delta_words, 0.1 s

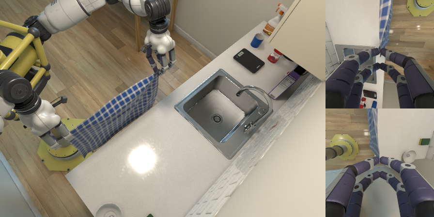R -376 891 309, 13 98 -14, 67 -19 -72, 0, tips 30 -12 235, 29 12 236, -29 9 235, -29 -9 235. L 67 890 725, 13 98 -14, -67 19 72, 0, tips 30 13 235, 29 -11 236, -29 -8 235, -29 10 235. Camera 2160, 7 88 47, 100 -8 0

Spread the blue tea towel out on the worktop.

R right 18 down 17 near 21 tipnear 1 tipright 1 open 1t500540477i500443463m500446464r500553464 L right 19 down 17 near 21 tipnear 1 tipright 1t500460476i500556463m500554464r500448465
